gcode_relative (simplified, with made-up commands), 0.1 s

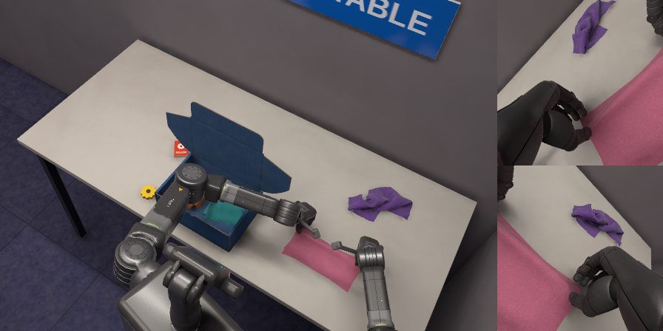R 618 -114 841, -3 -1 -100, 92 39 -3, 17, tips 15 31 124, 21 63 125, 4 63 125, -12 62 122, -28 64 109. L 570 89 841, -3 -1 -100, -100 -5 3, 18, tips 15 -30 125, 21 -63 126, 4 -63 126, -13 -63 122, -28 -64 109. Base. Camera -176 -316 2297, 44 40 -81, 71 -70 4

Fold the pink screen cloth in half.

T1 G91 G1 X-4.2 Y-1.0 Z11.6 A0.2 B-0.4 C0.0 S24.3
T1 M100 (thumb) -0.2 -1.9 -0.2
T1 M100 (index) 0.0 1.4 -0.1
T1 M100 (middle) 0.0 1.7 0.1
T1 M100 (ring) 0.0 1.9 0.0
T1 M100 (little) 0.0 1.8 0.0
T2 G91 G1 X-4.3 Y-1.1 Z11.4 A-0.1 B-0.3 C0.0 S23.6
T2 M100 (thumb) 0.3 1.3 0.1
T2 M100 (index) 0.0 -1.2 0.2
T2 M100 (middle) 0.0 -1.3 0.2
T2 M100 (ring) 0.0 -1.8 0.0
T2 M100 (little) 0.0 -1.2 0.0
